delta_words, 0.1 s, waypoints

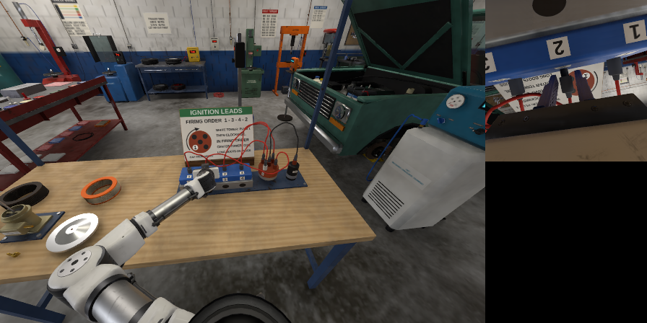R -181 535 621, -19 46 87, -98 0 -21, 32. Base. Camera 656, 0 62 79, 100 0 0

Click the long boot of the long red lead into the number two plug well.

R right 1 up 4 tipaway 0 B500500500
